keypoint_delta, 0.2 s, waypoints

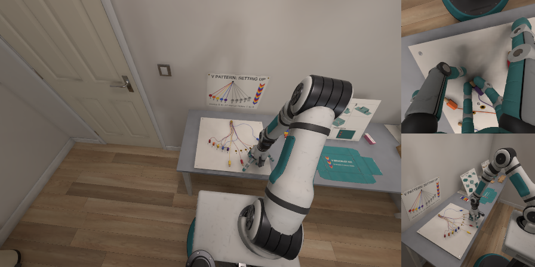R 356 870 407, 3 100 -8, -31 8 95, 22, tips 0 -19 146, 104 -34 137, 12 15 146, -12 15 146, -104 -34 137. Base. Camera 1703, 0 81 59, 100 0 0

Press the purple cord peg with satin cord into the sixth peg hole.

R499490500506499485496502516t500492501i508498493m504506501r496507501l492497493 B500500500
